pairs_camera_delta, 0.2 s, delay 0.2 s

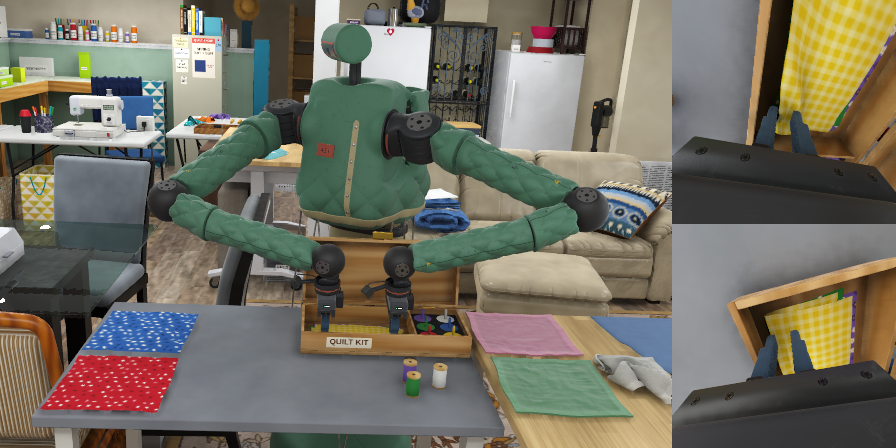R -31 285 1826, -5 91 41, -2 -41 91, 20. L 156 291 1833, -5 91 40, -2 -40 91, 20. Base. Camera 836, 5 -96 -28

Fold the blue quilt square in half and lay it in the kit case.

R: position x=+0 y=-10 z=-2 rotation rx=-0.1 ry=+0.0 rz=+0.0 | L: position x=+0 y=-11 z=-3 | base forward=+0 left=+0 turn_left=+0.0
